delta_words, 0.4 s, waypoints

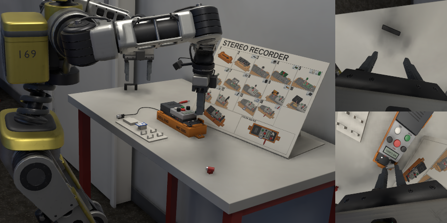R 126 537 1572, 0 100 0, 20 0 98, 21. L -90 546 1945, 1 100 -1, 97 0 25, 72. Base. Camera 615, 1 33 94, 100 -4 0

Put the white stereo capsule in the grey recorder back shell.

R near 1 tipaway 0 close 9 L left 32 down 11 away 70 tipaway 1 cw 5 tipleft 1 B500500500
